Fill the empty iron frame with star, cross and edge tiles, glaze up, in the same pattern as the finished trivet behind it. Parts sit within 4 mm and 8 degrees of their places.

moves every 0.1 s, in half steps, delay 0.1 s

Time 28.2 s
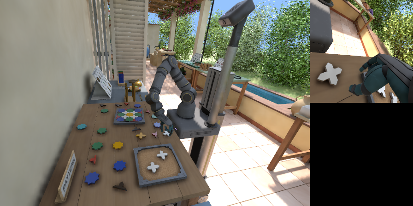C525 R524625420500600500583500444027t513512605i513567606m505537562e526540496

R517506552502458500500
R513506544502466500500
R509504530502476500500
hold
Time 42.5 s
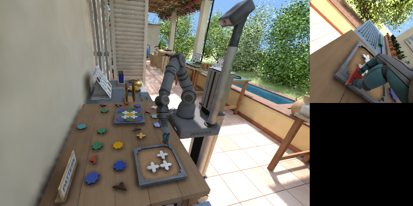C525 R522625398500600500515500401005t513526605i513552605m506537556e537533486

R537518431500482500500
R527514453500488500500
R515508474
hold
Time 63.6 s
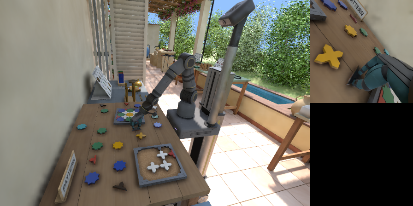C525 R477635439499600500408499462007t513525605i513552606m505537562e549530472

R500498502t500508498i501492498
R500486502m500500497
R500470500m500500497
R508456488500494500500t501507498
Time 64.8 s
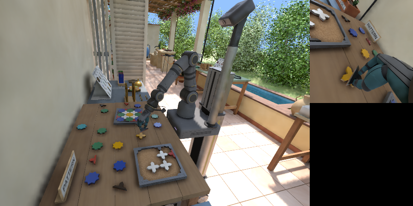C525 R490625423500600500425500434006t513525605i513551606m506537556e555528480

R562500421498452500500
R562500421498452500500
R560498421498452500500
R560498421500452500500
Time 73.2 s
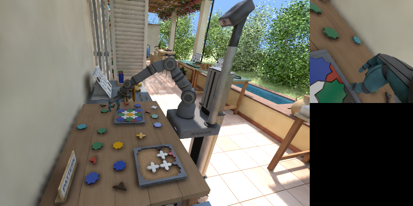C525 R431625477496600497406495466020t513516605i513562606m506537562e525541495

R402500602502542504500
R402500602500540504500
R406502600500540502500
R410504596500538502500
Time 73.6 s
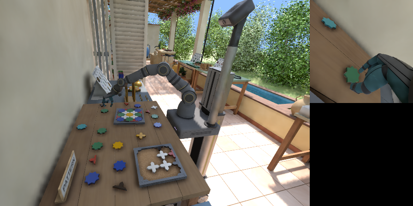C525 R415625494494600499401494489020t513516605i513562606m506537562e515550493

R420506582502534502500
R435508569502528502500
R455508545502520502500
R475506525
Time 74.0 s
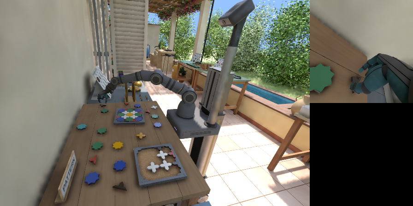C525 R401626508494600501401494509020t513516605i513562606m506537562e506566494

R490502510
R496500504500502502500
hold
R500500500
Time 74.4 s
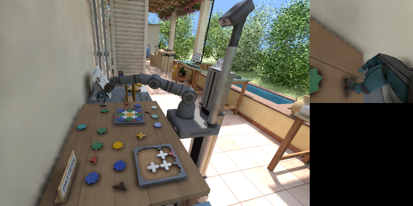C525 R398626512493600501401493514020t513516605i513562606m506537562e504573495

hold
hold
R500512500
R500526500
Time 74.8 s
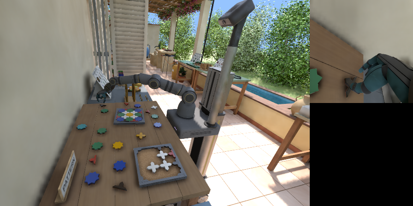C525 R398626512493600501401493514020t513516605i513562606m506537562e504572495

R500540500
R500542500
R500536500
R500528500
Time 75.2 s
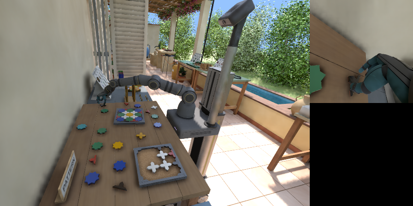C525 R398632511493600501401493514020t513516605i513562606m506537562e503574495

hold
hold
hold
Rt500501500
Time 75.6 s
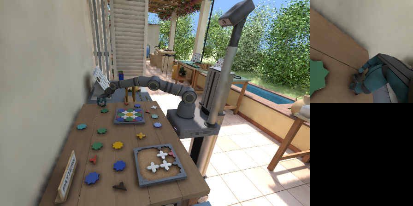C525 R398635511493600501401493514020t513517605i513562606m506537562e503576495

hold
R502500500
R502502498
hold
R502502500
hold
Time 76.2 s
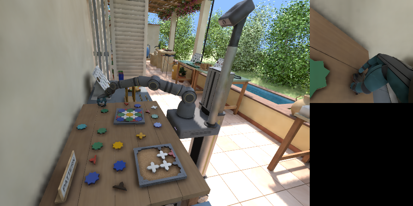C525 R398635511493600501401493514019t512518605i513562606m506537562e503575495

hold
Rt500499500
Rt500503500i500497500
Rt500505500i500495500
Ri500494500
Rt500505500i500494500
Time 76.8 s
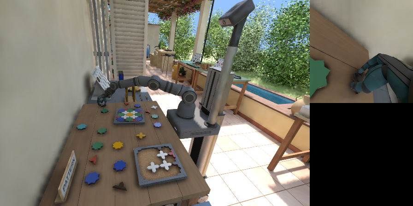C525 R398635511493600501401493514015t513520605i513559606m506537562e503575495

Rt500505500i500494500
Rt500505500i500494500
Rt500506500i500494500
Rt500506500i500494500
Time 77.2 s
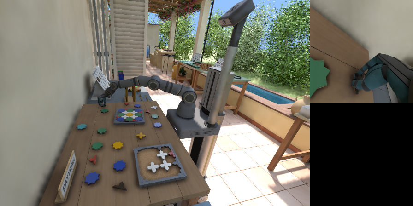C525 R398635511493600501401493514008t513524605i513552606m506537562e503575495

Rt500504499i500496499
Rt500507498i501493498m500500498
R500500500i501494497m500500497
R500486500t500509498i501491498
R500472498m500500497
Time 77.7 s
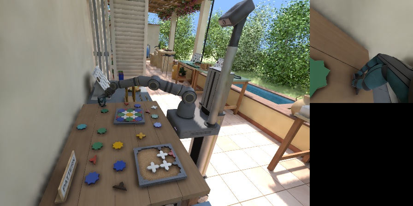C525 R398635511493600501401493514006t513525605i513551606m506537561e503575495

R510454484500494500500
R523448466500486500500
R541454441500476500500t501509498m500500498
R556466419500466500500
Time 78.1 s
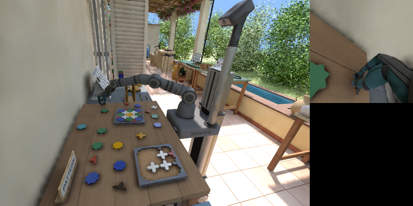C525 R399630509493600501401493512006t512525605i513550606m506537558e504569494

R566478403500460500500
R572488394500456500500
R576494390500454500500
R578498388500452498500
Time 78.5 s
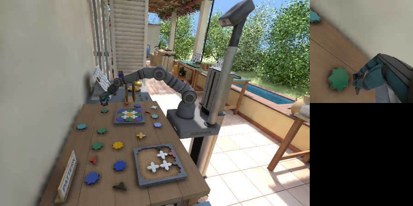C525 R409625495492600500401492491005t512526605i513551606m506537556e512555493

R578498388500452498500
R576498388498452498500
R576498390498452498500
R576498390498452498500e526476503
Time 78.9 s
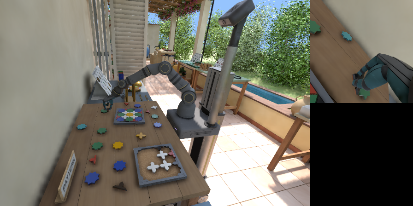C525 R422625476493600498407493465005t512526605i513551606m506537556e519546494

R576500390500452498500
R576500388498452500500
R576500388498452500500
R576498390498452500500
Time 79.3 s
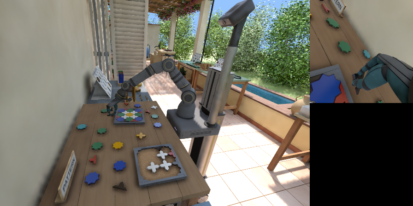C525 R435625458494600496419493441005t512526605i513551606m506537556e524542494

R574498390500452498500
R574500390500454498500
R576500390500454498500
R576500390500454500500
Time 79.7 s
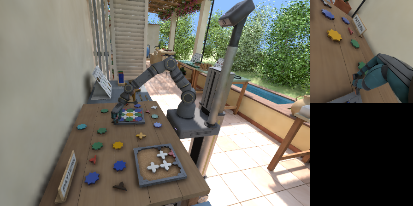C525 R447625440495600495438493422005t512526605i513551606m506537556e525541493

R576498390500452500500
R576500388498452500500
R576500390498452498500
R576500390500454498500
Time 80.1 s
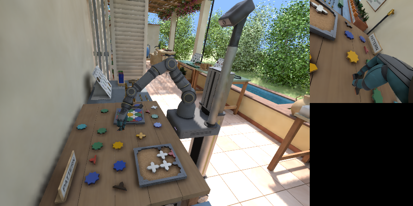C525 R460625421497600494461493408005t512526605i513551606m506537556e524541489

R574498390500454498500
R574498390500454500500
R574498390498452500500
R576500392498452500500
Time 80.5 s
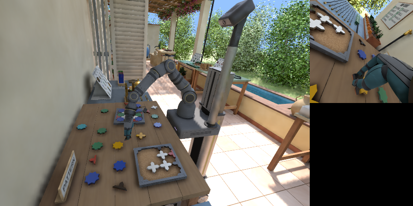C525 R473625403499600494487494401005t512526605i513551606m506537556e521544483

R572506396500456500500
R566512403500460500500
R556516419500466500500
R543516439498474500500
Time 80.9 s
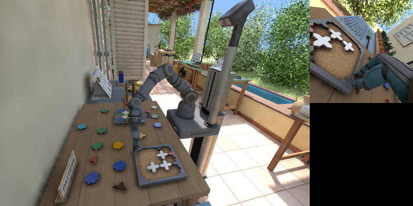C525 R485626385501600494513494401005t512526605i513551606m506537556e518549473

R527512463498484500500
hold
hold
Rt502509498m500500499
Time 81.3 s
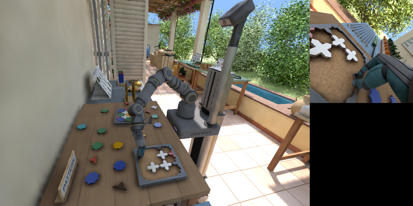C525 R491628377502600493525493403005t512526605i513551606m506537556e517553467

hold
hold
hold
hold
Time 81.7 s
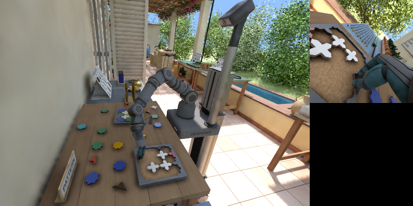C525 R491628376502600493525493403005t513526605i513551606m506537556e516554467

R498496502
hold
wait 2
R500502502
R500506504500498500500
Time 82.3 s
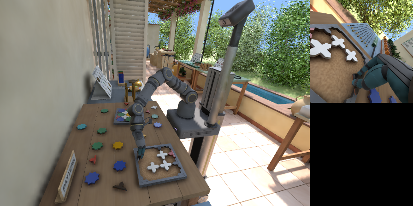C525 R491628376502600493525493403005t513526605i513551606m506537555e516553467

R500514504
R500518502
R500520500
R498516500
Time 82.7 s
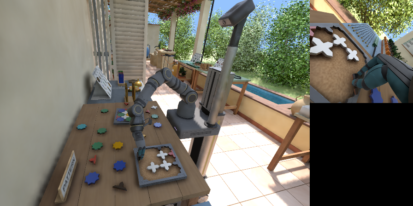C525 R491630377502600493526493404005t513526605i513551606m506537555e516554467

R498510502
R498504502
hold
hold
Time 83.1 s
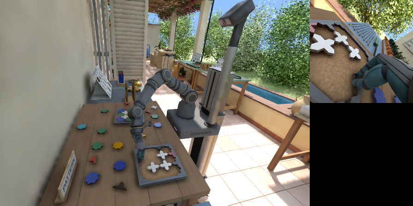C525 R491632377502600493526493404005t513526605i513551606m506537555e515556467

hold
Rt500504499i501495499
Rt500499500i500499500
Ri500501500
Rt500499500i500502500
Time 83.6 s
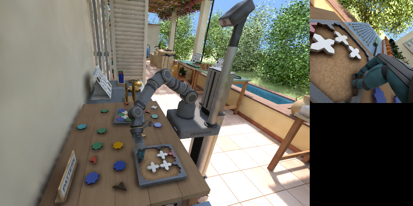C525 R491632377502600493526493404007t513524605i513551607m506537555e515556467

Rt500498500
Rt500497500i499503500
Rt500493499i499508499m500500502
Rt500490499i500512499m500499503
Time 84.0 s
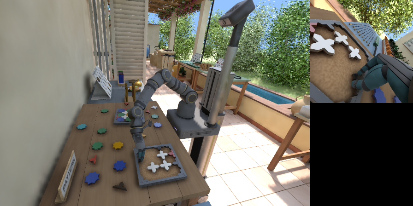C525 R491632377502600493526493404011t513522605i512554607m506537555e515556467

Rt500486499i500515499m500498504
Rt500484499i500516499m500499503
Rt500490500m499501504
hold
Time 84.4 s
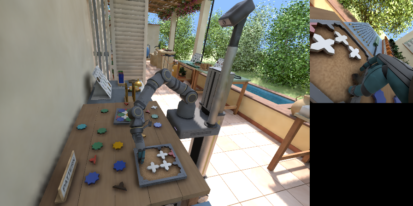C525 R491632377502600493526493404034t513507604i512571605m506535560e515556467

hold
Rm500500501
R500490502
R500476502
R494466510500504500500
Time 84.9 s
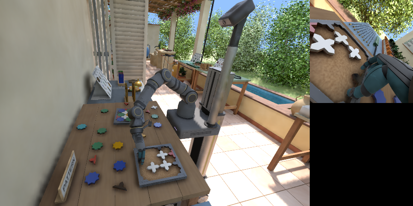C525 R491632377502600493526493404039t513504605i512575605m505537562e515556467

R481462526500508500500
R467468547500516500500
R450476571502524500500
R440486589502530500500
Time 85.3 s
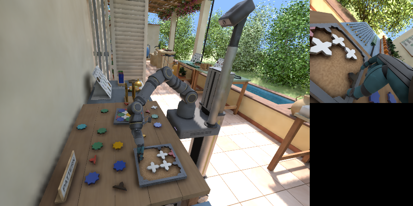C525 R488627380501600493522493403039t513504605i512575605m505536562e517552470

R430492601502534500500
R426496608502538500500
R424496610502538500500
R424498612502538500500e517478542
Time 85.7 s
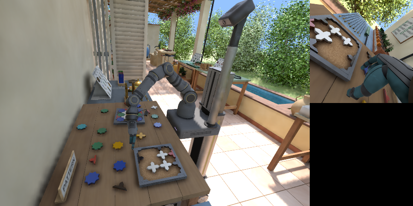C525 R478625395500600494504494400039t513504605i512575605m505536562e519547479

R424500610502538498500e515482538
R422500610502538498500
R422498610502540500500
R422500610502540500500
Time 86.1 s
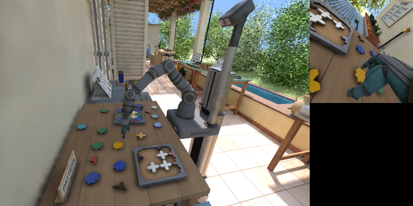C525 R465625413499600495482495402039t513504605i512575605m505536562e521544486

R424500610502538500500
R424500610504538500500
R424498610504538500500
R424498610502538498500
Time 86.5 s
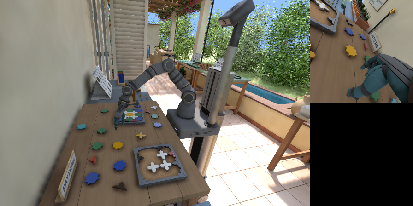C525 R452625431498600496460496408039t513504605i512575605m505536562e522543492

R422500610502538498500
R422500610502538498500
R424500610502540500500
R424500610502540500500
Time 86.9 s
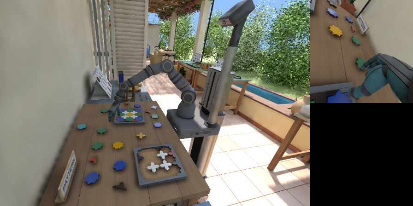C525 R439625449499600498441498419039t513504605i512575605m505536562e520545495

R424500610502540500500
R422500610502538500500
R424500608502538500500
R426502606502538500500
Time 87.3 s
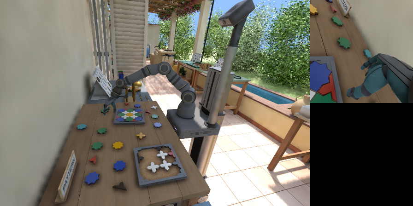C525 R426625468499600499425499434039t513504605i512575605m505536562e517549497

R428504602502536500500
R436506591502532500500
R448508575502526500500
R465506551500518500500
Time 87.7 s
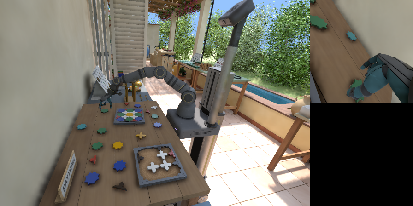C525 R414625485500600500413500451039t513504605i512575605m505536562e511557498

R481504528500510500500
hold
hold
hold
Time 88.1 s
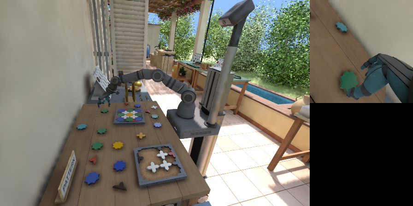C525 R410626491500600500409500458039t513504605i512575605m505536562e509562499

hold
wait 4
R500512500
R500526500
R502538500
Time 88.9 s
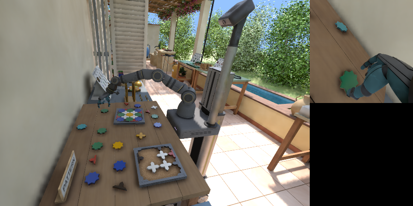C525 R410627491500600500409500458039t513504605i512575605m505536562e509562499

R502540500
R500534500
R500526500
R500514500
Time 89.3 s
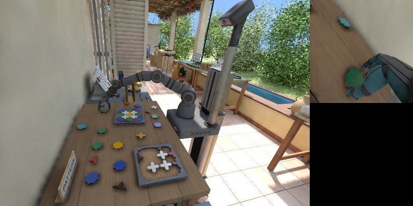C525 R410633491500600500409500458039t513504605i512575605m505536562e508564499

hold
R500502500
hold
hold
hold
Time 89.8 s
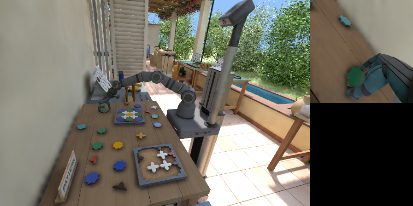C525 R410635491500600500409500458039t513504605i512575605m505536562e507565500

Rt500504500i501494500
hold
Ri500494500
Rt500503500i500494500
Rt500503500i500495500
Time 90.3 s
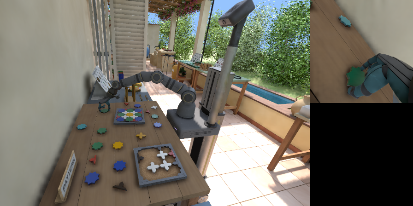C525 R410635491500600500409500458033t513507605i513569605m505536562e507565500

Rt500503500i500495500
Rt500501500i500499500
Rt500504500i500495500m500500499
Rt501508499i501492499m500500497
hold
R500492500t501509499i501491499m500500497
R500478500t500509499m500500497
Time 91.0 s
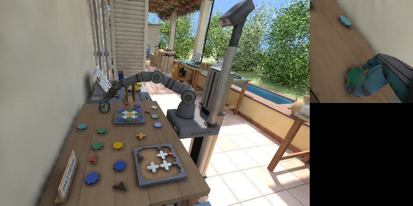C525 R410635491500600500409500458029t513509604i513565605m505537560e507565500

R508462492
R522452478m500500497
R543452457500498500500
R565462437500496500500
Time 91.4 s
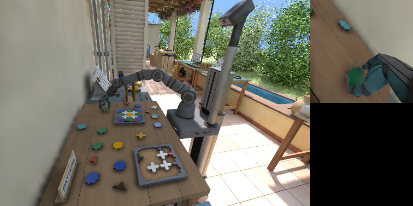C525 R412629489500600500409500458028t513510604i513565605m505537557e509562499

R584474420500494500500m500500498
R596486410
R600492402500494498500
R602496400500494498500m500501498
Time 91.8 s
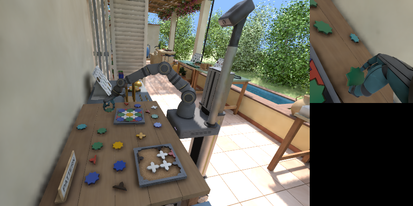C525 R425625476499600500410499456028t513510604i513565605m505537554e518548496

R602498400500494498500
R604498400500494498500
R604500400500494498500
R604498400500494498500
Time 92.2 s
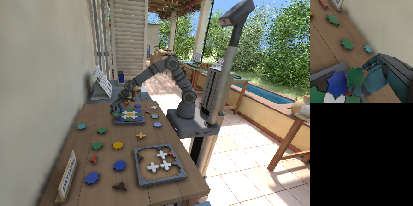C525 R442625459499600500412500453029t513510604i513565605m505538553e528538490

R602500400500494498500
R602498400500494500500
R602500400500494500500
R602500400500494500500
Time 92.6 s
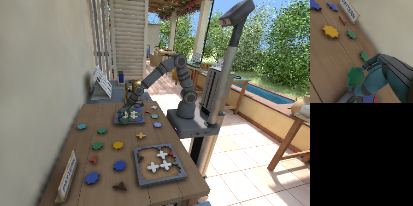C525 R459625443499600500413500450029t513510604i513565605m505538553e538532483

R602498400500494498500
R602498400500494498500
R604498398500494498500
R604500398498494498500
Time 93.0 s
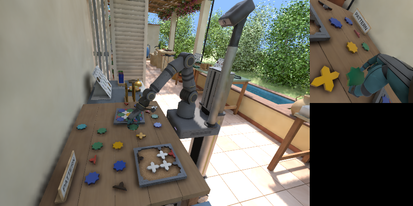C525 R476625427500600501415500448029t513510604i513565605m505538553e548530476

R604498398498494500500
R604498398498494500500
R604498398500494500500
R604498398500494500500
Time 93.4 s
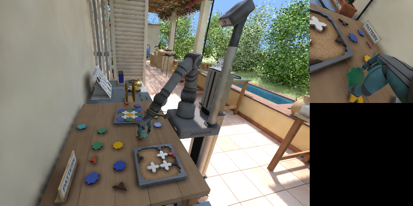C525 R493625410500600500417500445029t513510604i513565605m505538553e557529470

R604498398500494500500
R604500398
R602502402498494498500
R596508406
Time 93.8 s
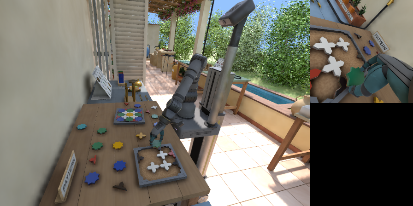C525 R511625393500600500418500442029t513510604i513565605m505538553e564531464

R584512420498494500500
R569516435500496500500
R547512457
R525506477
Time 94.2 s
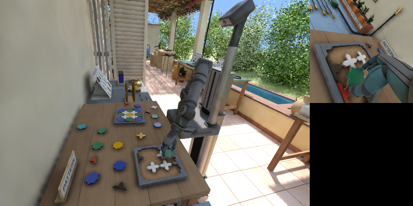C525 R524627380500600500420500440029t513510604i513565605m505538553e570534456

hold
hold
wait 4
R496498502
hold
